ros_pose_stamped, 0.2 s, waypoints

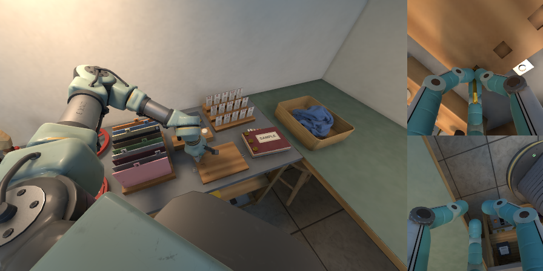R 163 -587 242, 0 0 -100, 0 100 0, 22, tips 0 -19 147, 16 9 146, -16 9 146. L 442 241 37, 24 -2 -97, -85 -48 -20, 0, tips 0 7 147, 7 -5 146, -7 -4 146. Base. Head 28 48. Camera 94 36 625, 59 31 -75, 46 -89 0
right_pose: {position: {x: 0.1630, y: -0.5868, z: 0.2417}, orientation: {x: 0.000, y: -1.000, z: -0.001, w: 0.001}}
right_gripper: {position: 0.0216}
right_thumb: {thumb_x: 0.0000, thumb_y: -0.0191, thumb_z: 0.1466}
right_index: {index_x: 0.0162, index_y: 0.0094, index_z: 0.1464}
right_middle: {middle_x: -0.0162, middle_y: 0.0094, middle_z: 0.1464}
left_pose: {position: {x: 0.4422, y: 0.2414, z: 0.0374}, orientation: {x: -0.854, y: 0.506, z: -0.110, w: 0.054}}
left_gripper: {position: 0.0004}
left_thumb: {thumb_x: 0.0000, thumb_y: 0.0072, thumb_z: 0.1466}
left_index: {index_x: 0.0074, index_y: -0.0047, index_z: 0.1461}
left_middle: {middle_x: -0.0075, middle_y: -0.0044, middle_z: 0.1459}
base: {forward: 0.0000, left: 0.0000, turn_left: 0.000}
head: {pan: 0.483, tilt: 0.844}

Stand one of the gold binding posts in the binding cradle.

right_pose: {position: {x: 0.1634, y: -0.5871, z: 0.2414}, orientation: {x: 0.000, y: -1.000, z: 0.000, w: 0.000}}
right_gripper: {position: 0.0221}
right_thumb: {thumb_x: 0.0000, thumb_y: -0.0189, thumb_z: 0.1462}
right_index: {index_x: 0.0164, index_y: 0.0096, index_z: 0.1465}
right_middle: {middle_x: -0.0164, middle_y: 0.0096, middle_z: 0.1465}
left_pose: {position: {x: 0.4409, y: 0.2414, z: 0.0343}, orientation: {x: -0.850, y: 0.509, z: -0.124, w: 0.057}}
left_gripper: {position: 0.0000}
left_thumb: {thumb_x: 0.0000, thumb_y: 0.0007, thumb_z: 0.1435}
left_index: {index_x: -0.0001, index_y: 0.0001, index_z: 0.1415}
left_middle: {middle_x: 0.0002, middle_y: 0.0002, middle_z: 0.1413}
base: {forward: 0.0000, left: -0.0001, turn_left: 0.000}
head: {pan: 0.481, tilt: 0.844}
